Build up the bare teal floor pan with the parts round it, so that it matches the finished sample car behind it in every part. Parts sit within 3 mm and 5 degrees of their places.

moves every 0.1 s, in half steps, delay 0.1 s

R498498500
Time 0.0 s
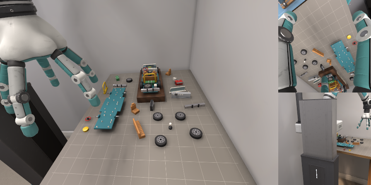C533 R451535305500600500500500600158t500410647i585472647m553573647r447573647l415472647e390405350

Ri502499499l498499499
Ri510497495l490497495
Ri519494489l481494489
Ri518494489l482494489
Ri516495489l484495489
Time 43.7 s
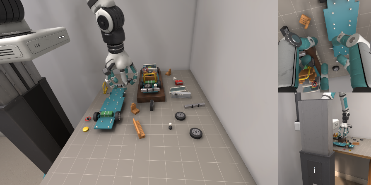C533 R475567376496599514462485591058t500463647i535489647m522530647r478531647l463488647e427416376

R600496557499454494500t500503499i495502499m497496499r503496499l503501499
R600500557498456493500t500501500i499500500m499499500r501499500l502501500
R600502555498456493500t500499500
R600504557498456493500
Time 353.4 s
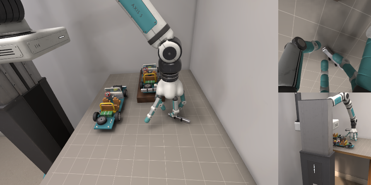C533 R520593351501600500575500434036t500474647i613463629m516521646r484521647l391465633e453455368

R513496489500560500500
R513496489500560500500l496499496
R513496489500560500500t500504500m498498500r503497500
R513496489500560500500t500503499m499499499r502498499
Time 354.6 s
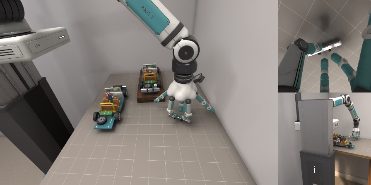C533 R530592344500600500456500410027t500479646i612464630m513518646r487517646l390464631e454463365

R503506497500514500500t500498501i503500498l498499498
Ri504499496
hold
hold
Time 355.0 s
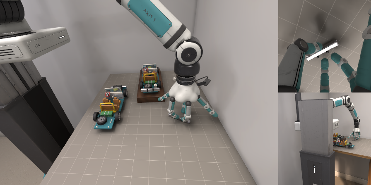C533 R531593343499600500445500416028t500478646i611464631m513518647r487518647l389464630e455466365

hold
R499504496500506500500
R500512492500512498500
R499520494500510498500
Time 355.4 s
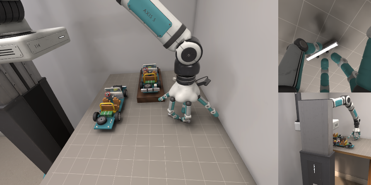C533 R531593343500600500444500417028t500478646i612464629m513518647r487518647l389464631e455466365

R498522500t500501500m499498500r501498500
R498514501t500505500m497495500r503495500
hold
Rt500505500m496495499r503495499
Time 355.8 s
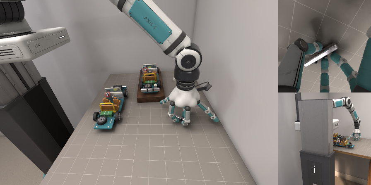C533 R531597343500600500440500420025t500479646i612464629m512517647r488517647l389464631e455470364

Rt500505500m496495499r503496499
Rt500501500m499499500r501499500
Rt500503498i498501502m498497498r502497498l500501500
Rt500503498i496501504r502497498l502501502
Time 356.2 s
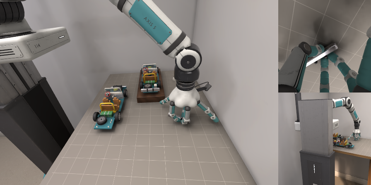C533 R531597343500600500441500420014t500485647i612464629m509512647r491512647l389464631e455470364

Ri495502505l503501503
Ri494502505m498498499l503501502
R498496500i495502504r502498499l503500502
R498484500i496501503
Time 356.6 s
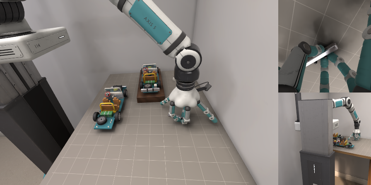C533 R531597343500600500441500420012t500485646i608465634m508511646r492511646l392465634e455470364

R492468498i495501503l505501503
R474456498500496500500
R450454494502490500500i496501503l505502503
R420458491504482499500
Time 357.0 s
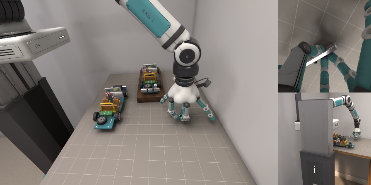C533 R529592342500600500442500419012t500485646i602467638m508511646r492511646l398466637e454463364

R398466488506476499500
R386474485506474499500
R384482487506472499500
R384488487506472499500
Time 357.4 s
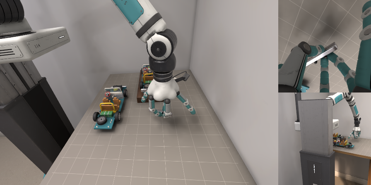C533 R509585340501600504456504410012t500485646i600467639m508511646r492511646l400467639e446445361

R384492487504472499500
R384496487502474499500
R386498487502476499500
R390502488502478499500
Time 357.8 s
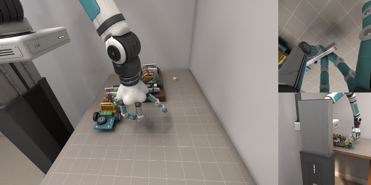C533 R484583337502600508475508403012t500485646i600467639m508511646r492511646l400467639e436433356

R396504490502482500500
R410506491500486500500
R428510493500492502500
R453516497500496502500
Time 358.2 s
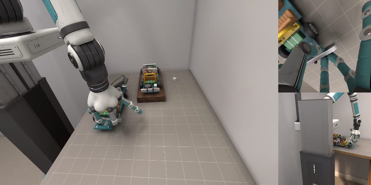C533 R462584335502600509489509401012t500485646i600467639m508511646r492511646l400467639e428428350

R476520498
R490514500
R496504499
hold
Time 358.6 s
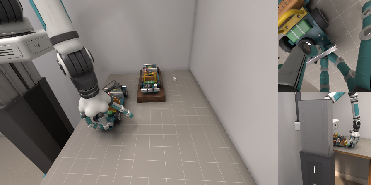C533 R455588334501600509491509401012t500485646i600467639m508511646r492511646l400467639e428429348

hold
hold
R500500502
R499502504498502500500
R499506504
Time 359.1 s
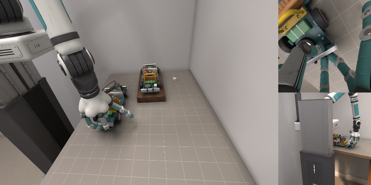C533 R455588334501600509491509401012t500485646i600467639m508511646r492511646l400467639e428429348

R498508501
R498508500
R498506500
hold
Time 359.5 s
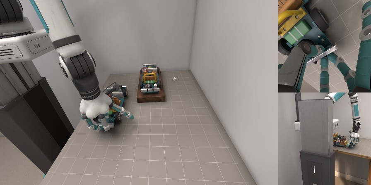C533 R455590335501600508490508401012t500485646i600467639m508511646r492511646l400467639e429430347

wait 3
Rm499499499l500500501
Rt500501500m500499500r500499500l500500501
Rt500499500m500501500r500501500l501500500
Rm500501500l501500500
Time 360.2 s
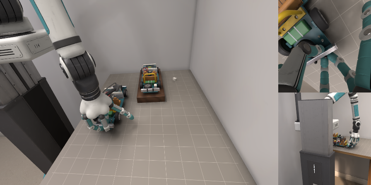C533 R455590335501600508490508401013t500485646i600467639m508511646r492511646l399467639e429431347

Rt500499500m501501500r499501500
Rt500499500m501501500r499501500
Rt500497500m502502500r498502500
Ri504499497m502503500r498503500l495499497
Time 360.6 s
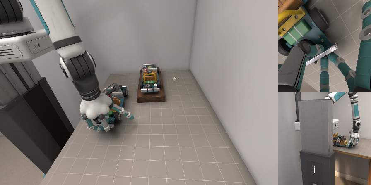C533 R455590335501600508490508401015t500484646i600467639m509512646r491512646l400467639e429431347

Ri508498494l491497494
Ri510497492l491497493
Ri508497493l492498494
R500496500i506498495l495499495
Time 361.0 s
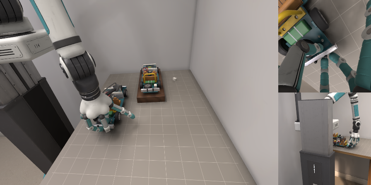C533 R455590335501600508490508401021t500481646i606465635m511515646r489515646l393465634e429431347

R502492500l496499497
R502480500
R501468502t500497500m501502500r499502500
R507452512500498500500m502503500r498503500
